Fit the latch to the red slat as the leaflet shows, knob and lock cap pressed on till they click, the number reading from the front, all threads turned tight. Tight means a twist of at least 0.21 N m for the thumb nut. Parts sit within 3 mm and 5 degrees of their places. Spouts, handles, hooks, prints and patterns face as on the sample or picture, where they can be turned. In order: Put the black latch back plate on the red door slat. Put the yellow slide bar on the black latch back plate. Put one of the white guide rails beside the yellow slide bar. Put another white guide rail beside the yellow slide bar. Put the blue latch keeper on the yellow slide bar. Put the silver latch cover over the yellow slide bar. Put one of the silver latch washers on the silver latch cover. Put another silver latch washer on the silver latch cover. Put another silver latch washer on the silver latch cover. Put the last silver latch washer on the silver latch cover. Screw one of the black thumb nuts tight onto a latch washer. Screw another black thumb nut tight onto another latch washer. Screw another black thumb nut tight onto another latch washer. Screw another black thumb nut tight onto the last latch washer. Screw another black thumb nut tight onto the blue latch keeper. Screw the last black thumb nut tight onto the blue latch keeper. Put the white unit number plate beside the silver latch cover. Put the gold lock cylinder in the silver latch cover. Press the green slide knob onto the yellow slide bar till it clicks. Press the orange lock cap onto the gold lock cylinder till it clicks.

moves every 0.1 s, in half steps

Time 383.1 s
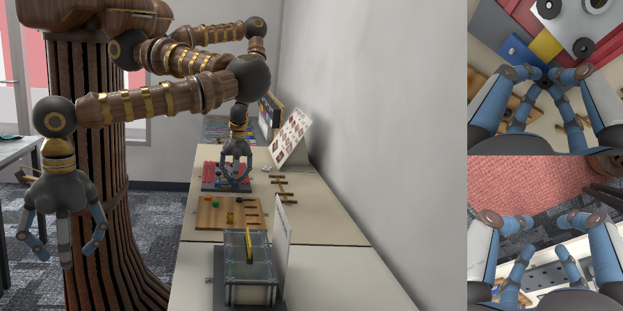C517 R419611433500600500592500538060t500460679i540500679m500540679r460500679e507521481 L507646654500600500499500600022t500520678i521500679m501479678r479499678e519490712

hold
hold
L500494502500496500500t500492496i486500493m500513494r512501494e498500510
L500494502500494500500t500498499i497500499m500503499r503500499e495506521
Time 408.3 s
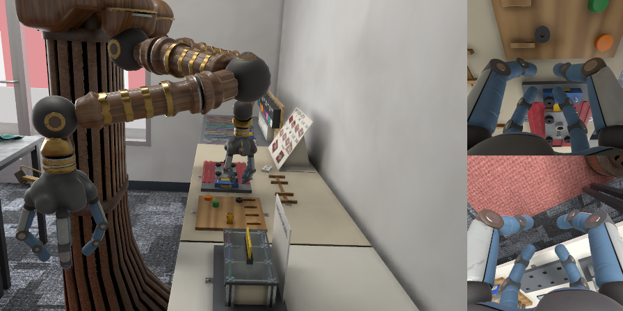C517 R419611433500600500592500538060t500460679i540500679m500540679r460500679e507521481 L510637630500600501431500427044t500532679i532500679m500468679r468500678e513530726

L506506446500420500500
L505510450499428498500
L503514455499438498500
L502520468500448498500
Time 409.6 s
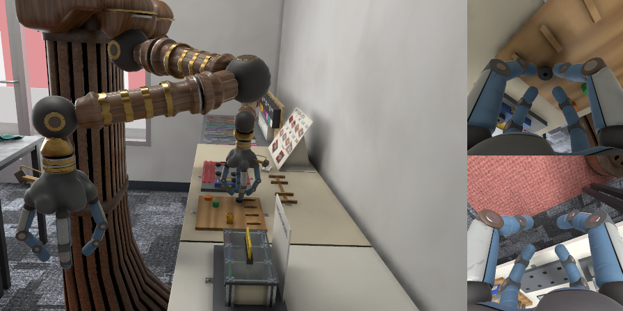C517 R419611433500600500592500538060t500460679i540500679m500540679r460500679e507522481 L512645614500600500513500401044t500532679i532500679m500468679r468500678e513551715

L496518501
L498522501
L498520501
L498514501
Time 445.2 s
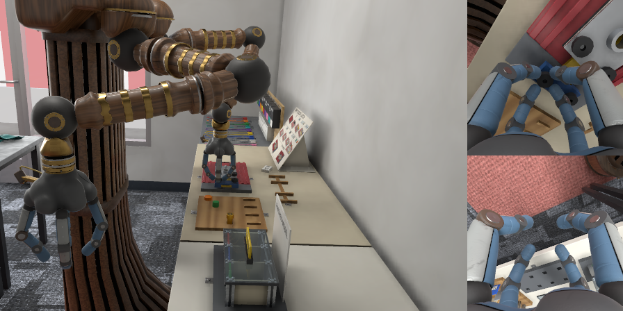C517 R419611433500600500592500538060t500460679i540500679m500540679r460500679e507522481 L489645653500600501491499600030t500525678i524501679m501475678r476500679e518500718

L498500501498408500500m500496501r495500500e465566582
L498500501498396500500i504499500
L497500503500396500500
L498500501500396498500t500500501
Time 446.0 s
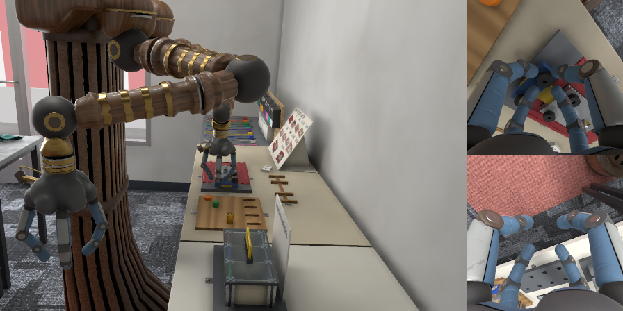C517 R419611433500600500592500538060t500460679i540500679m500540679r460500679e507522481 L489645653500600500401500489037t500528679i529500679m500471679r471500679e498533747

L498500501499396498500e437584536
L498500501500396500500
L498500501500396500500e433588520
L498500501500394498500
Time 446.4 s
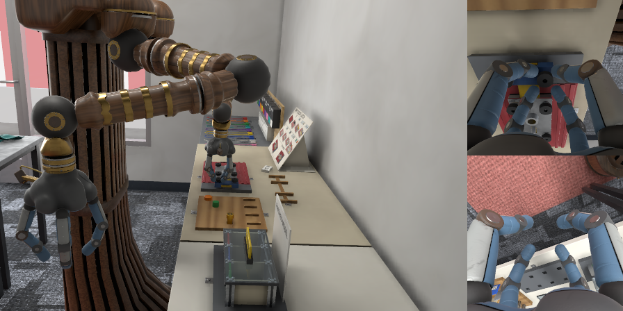C517 R419611433500600500592500538060t500460679i540500679m500540679r460500679e507522481 L489645653499600500439499420037t500528679i529500679m500471679r471500679e483552754

L498500501500394498500e429588504
L498500501500396500500
L498500501500396500500e426588489
L498500500502396499500
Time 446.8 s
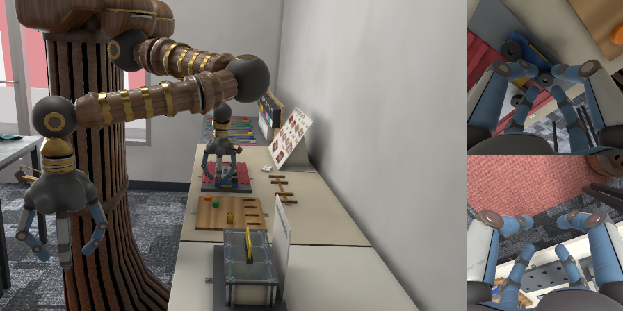C517 R419611433500600500592500538060t500460679i540500679m500540679r460500679e507522481 L489645653499600499516499401037t500528679i529500679m500471679r471500679e466571755

L498500500502396499500e424588472
L498500501500396498500
L498500501500396498500e422582459
L498500501502396500500
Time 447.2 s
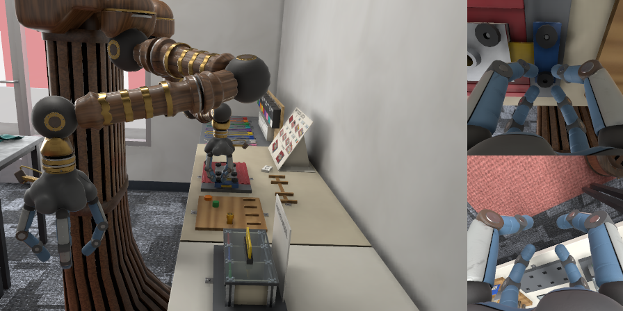C517 R419611433500600500592500538060t500460679i540500679m500540679r460500679e507522481 L489645653500600499582500443037t500528679i529500679m500471679r471500679e448590748

L498500501502394500500e426576442
L498500501502394499500e426572434
L498500500502396499500
L498500500502400500500e439556431
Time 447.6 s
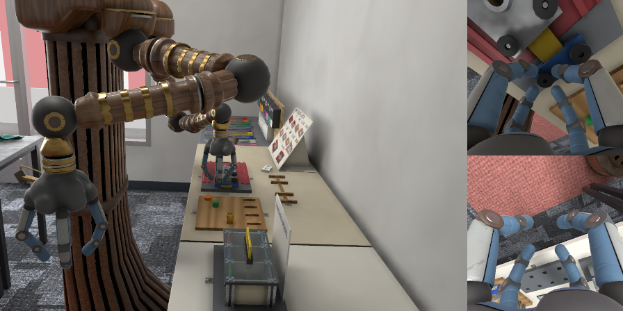C517 R419611433500600500592500538060t500460679i540500679m500540679r460500679e507522481 L489645653500600500598500520037t500528679i529500679m500471679r471500679e432605735

L498500501502404500500
L498500501502408499500e477522467
L498500501500408498500e500504494
L498500501500430500500e506500500
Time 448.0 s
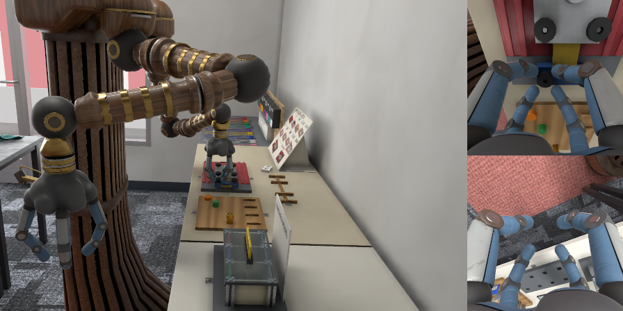C517 R419611433500600500592500538060t500460679i540500679m500540679r460500679e508522481 L489646653500600500562500578037t500528679i529500679m500471679r471500679e425611727

L498500501500468500500
hold
L498498501
hold
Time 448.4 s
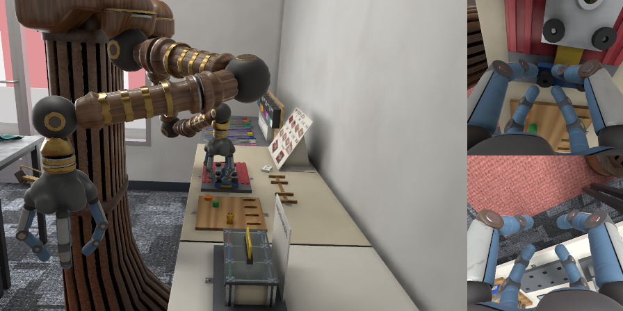C517 R419611433500600500592500538060t500460679i540500679m500540679r460500679e508522481 L489645653500600500556500583037t500528679i529500679m500471679r471500679e425611727

L498500501t500494500i495500500m500505500r505500500e507498504
L498504501500504500500e514492512
L500504502500506500500t500494500i495500500m500505500r506500500e518488517
L500500502500506500500t500499500i494500500m500506500r506500500e520486520
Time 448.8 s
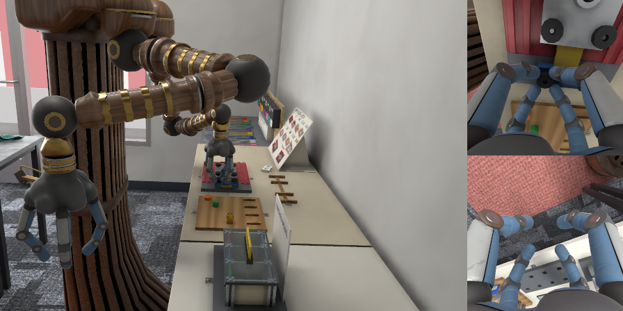C517 R419611433500600500592500538060t500460679i540500679m500540679r460500679e508522481 L489646653500600500559500581027t500523680i524500679m500476679r476500679e427609730

L498500501500514500500i495500500m500506500r506500500e514490512
L498500501498528500500t500500499i497500499m500501499r503500499e510492511
L498500501498552500500t500492496i491500495m501508495r509500495
L497500503500582500500t500485493i483501490m501516490r517499490e555456551
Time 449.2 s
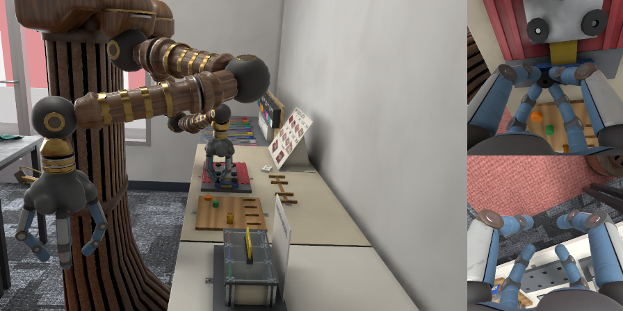C517 R419611433500600500592500538060t500460679i540500679m500540679r460500679e508522481 L489646653500600500581500559023t500522679i522499679m499479678r479501679e432605735

L497500503500600500500t500482491i477502486m501522487r523499486
L498498501500606502500r523499486e578430559
L498496501498608501500i478503487e578426551
L498496501498608500500
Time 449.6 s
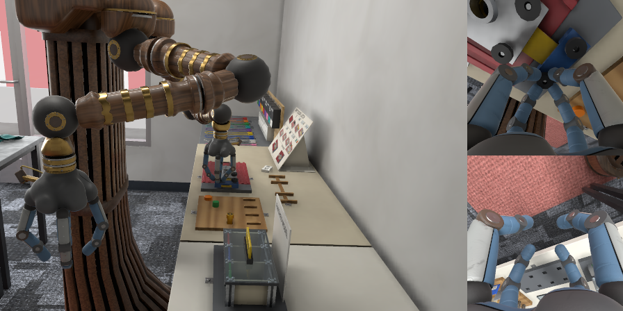C517 R419611433500600500592500538060t500460679i540500679m500540679r460500679e508522481 L489646653500600500598500482021t500521678i521499678m499479678r480500678e448591747

L498496501498606500500e581416539
L497496503498606501500
L497496503498606501500e577414522
L498496501500606500500
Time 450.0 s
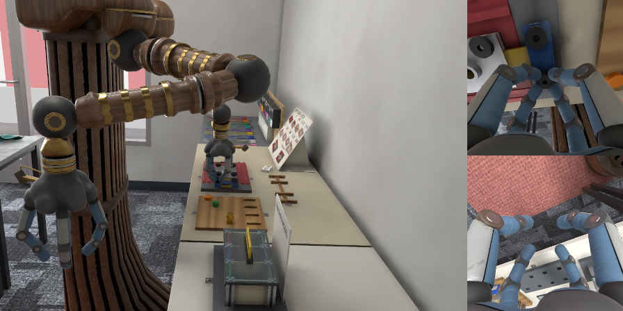C517 R419611433500600500592500538060t500460679i540500679m500540679r460500679e507522481 L489646653500600500554500416022t500521679i521499678m499479678r480500678e467572754

L498496501500606500500e579412506
L498496501498606501500
L498496501498606501500i478504487e570410493
L498496501500606500500
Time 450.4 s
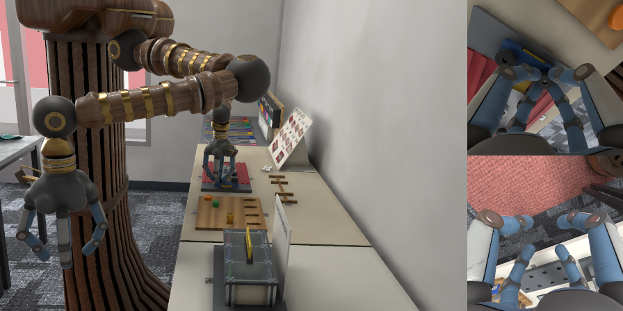C517 R419611433500600500592500538060t500460679i540500679m500540679r460500679e507522481 L489646653500600500476500403021t500520679i521499678m499479678r480500678e484552754

L498496501500606500500e568412476
L500496502500606502500
L500496502500608502500i478506487m503521488r523498486
L497496503500608502500i479508488m505521488r523496486e558414459
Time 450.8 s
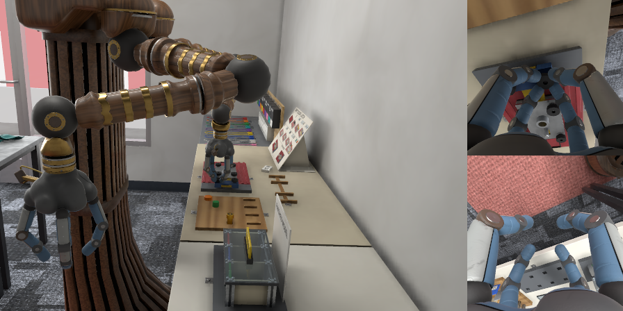C517 R419611433500600500592500538060t500460679i540500679m500540679r460500679e507522481 L489646653500600500418500442021t500521679i520496678m496479678r479503679e499533746

L497496503500608500500
L497496503500608500500i481511488m509521488r524492486
L499496504500608500500i481514489m511521489r524490486
L500496502500608502500i481518488m514520488r522487486
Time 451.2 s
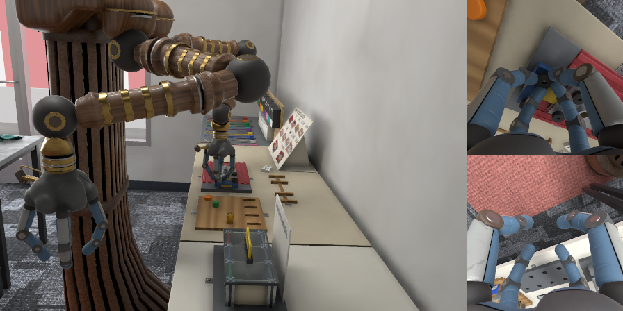C517 R419611433500600500592500539060t500460679i540500679m500540679r460500679e507522481 L489647653500600500404500529019t500520679i520489677m491482677r483510677e510515735

L498496500500584502500i479522488m517518490r519481488
L496494499500542500500t499484490i479523487m519517489r518478488
L496494499t499484491m520517490
Lt499483490m521516490r518485488
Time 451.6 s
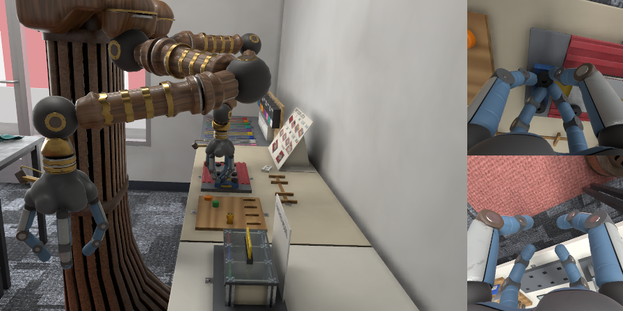C517 R419611433500600500592500539060t500460679i540500679m500540679r460500679e507522481 L490646653500600500415500553019t500522679i520488677m491483676r482500677e514508727

Lt499482490r518488489
Lt499491496i488506494m509508496r509496495e500500500
Lt500501500i499500500m499500500r500501500e495508513
Li501500500m500499500r499501500e491514520
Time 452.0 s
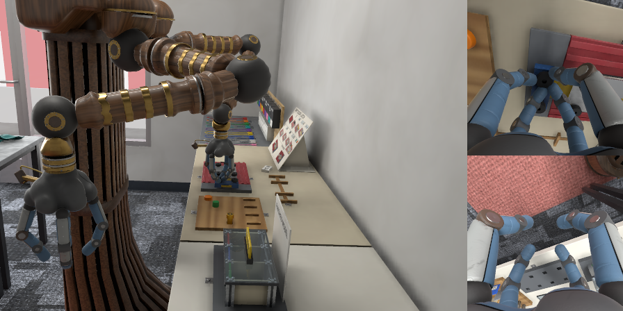C517 R419611433500600500592500538060t500460679i540500679m500540679r460500679e507522481 L489646653500600500416500554022t500523680i520486677m489482677r480501678e514509728

Lt500502499i502501500m501499499r499500499e491514518
Lt500501499i503502500m502498499r499499499e490520516
Lt500502500i503502500m502498500r499499499e491520518
L498498501t500505500i506505501m505493501r495499500e492512516
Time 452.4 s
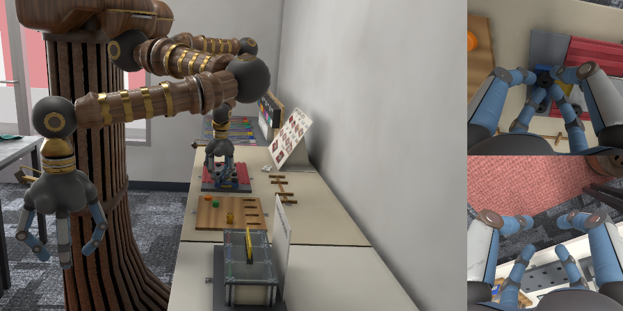C517 R419611433500600500592500538060t500460679i540500679m500540679r460500679e507522481 L489646653500600500416500555027t500525679i523488677m490478677r477500678e511513732

Li506508501m509491502r493499500e496506507
Li505509501m508493502r494500501
Lm505497501r497500501
Li501504501
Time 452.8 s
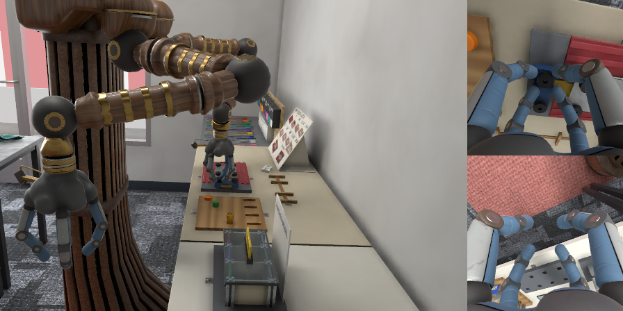C517 R419611433500600500592500538060t500460679i540500679m500540679r460500679e507522481 L489646653500600500416500555038t500529679i529499679m499471679r471500679e511513733

hold
Lm501500500
L497502503
hold
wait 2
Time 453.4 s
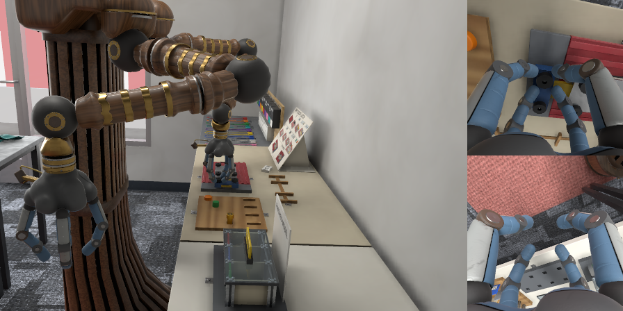C517 R419611433500600500592500538060t500460679i540500679m500540679r460500679e507522481 L489646653500600500416500555038t500529679i529500679m500471679r471500679e511514733

L498492501
L498484501
L500480502
L500480502
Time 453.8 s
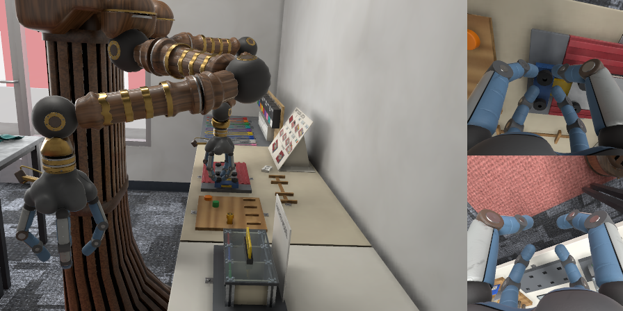C517 R419611433500600500592500538060t500460679i540500679m500540679r460500679e507522481 L489643653500600500416500555038t500529679i529500679m500471679r471500679e511511733

L498488501
hold
hold
hold
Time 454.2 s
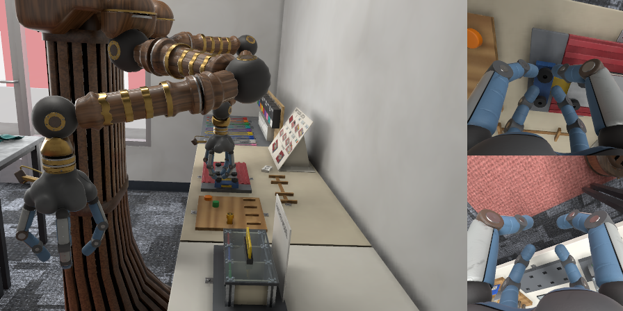C517 R419611433500600500592500538060t500460679i540500679m500540679r460500679e507522481 L489642653500600500416500555038t500529679i529500679m500471679r471500679e511510733

L502486507500496500500t500506500i506500500m500494500r494500500
L509474515500492500500t500511500i512500500m500488500r489500500
L521474532500482500500t500515500i516500500m500484500r484500500
L535480548500474500500t500516500i517500500m500483500r483500500
